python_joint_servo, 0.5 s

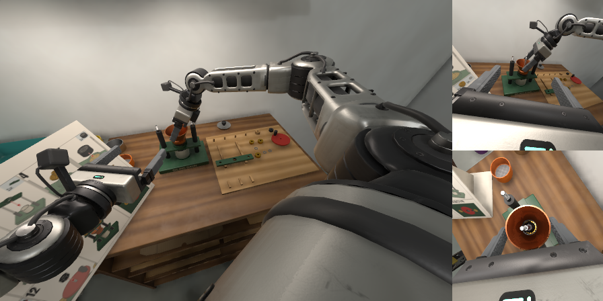R joints 89 55 -97 88 -84 53 -12, 565 -253 153, 37 33 -87, 67 -75 0, 85. L joints 84 29 -106 124 -14 -47 -81, 431 -88 241, 63 -76 -17, -77 -64 0, 106. Torso joints 404. Base. Head -44 44. Camera 99 -57 501, 52 -50 -69, -70 -72 0
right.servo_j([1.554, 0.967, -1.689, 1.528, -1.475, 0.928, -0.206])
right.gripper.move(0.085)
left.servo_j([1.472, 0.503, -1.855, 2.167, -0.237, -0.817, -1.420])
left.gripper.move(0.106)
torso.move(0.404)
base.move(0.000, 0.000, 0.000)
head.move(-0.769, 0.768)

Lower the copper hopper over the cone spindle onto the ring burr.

right.servo_j([1.547, 0.967, -1.690, 1.527, -1.478, 0.920, -0.206])
right.gripper.move(0.075)
